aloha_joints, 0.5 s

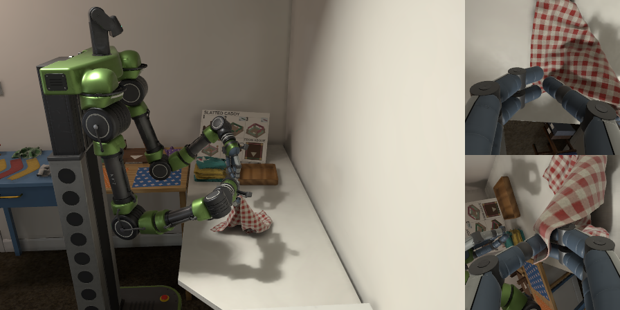R joints 16 0 115 90 -85 115, 510 -112 197, 28 74 -62, -21 -58 -79, 0, tips 0 -3 141, 12 5 144, -12 5 144. L joints 1 9 122 55 -93 135, 520 88 191, 15 -34 -93, 36 -86 37, 0, tips 0 9 145, 12 -8 146, -12 -8 146. Torso joints 583. Base. Camera 427 -1431 914, 5 92 -38, 100 -5 0
[0.011, 0.151, 2.124, 0.959, -1.620, 2.352, 0.00, 0.000, 0.009, 0.145, 0.012, -0.008, 0.146, -0.012, -0.008, 0.146, 0.271, 0.001, 2.005, 1.567, -1.478, 2.002, 0.00, 0.000, -0.003, 0.141, 0.012, 0.005, 0.144, -0.012, 0.005, 0.144, 0.583, 0.000, 0.000, 0.000]

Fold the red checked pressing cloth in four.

[-0.272, 0.086, 2.122, 0.659, -1.539, 2.460, 0.18, 0.000, 0.023, 0.145, 0.012, -0.022, 0.146, -0.012, -0.022, 0.146, 0.344, 0.043, 1.875, 1.612, -1.623, 1.917, 0.00, 0.000, 0.014, 0.130, 0.012, -0.009, 0.136, -0.012, -0.009, 0.137, 0.583, 0.000, 0.000, 0.000]
